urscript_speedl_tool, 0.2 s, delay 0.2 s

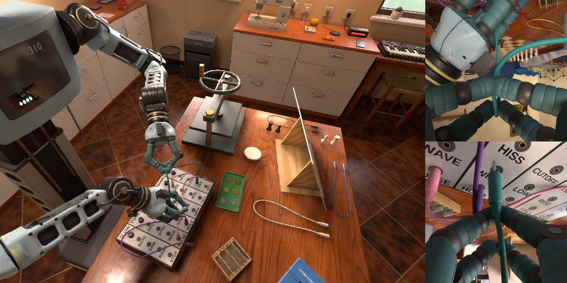R -70 640 315, 64 75 16, -24 -1 97, 0, tips 19 -4 133, 19 8 133, -19 6 133, -19 -6 133. L -104 496 358, 21 50 -84, 97 0 25, 0, tips 19 3 110, 19 -7 110, -19 -7 129, -19 7 129. Base. Camera 1520, 4 72 69, 100 -5 0

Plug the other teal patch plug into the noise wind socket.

speedl(in_tool([0.000, 0.000, 0.000, 0.00, 0.00, 0.00]), a=5) # right
rq_move(255) # right
set_thumb([0.000, 0.120, -0.087]) # right
set_index([0.000, -0.156, -0.142]) # right
set_middle([0.000, -0.162, -0.150]) # right
set_ring([0.000, 0.158, -0.147]) # right
speedl(in_tool([-0.001, -0.002, -0.001, 0.00, 0.00, 0.00]), a=5) # left
rq_move(255) # left
set_thumb([0.000, 0.000, 0.000]) # left
set_index([0.000, 0.000, 0.000]) # left
set_middle([0.000, 0.000, 0.000]) # left
set_ring([0.000, 0.000, 0.000]) # left
set_base([0.000, 0.000, 0.00])
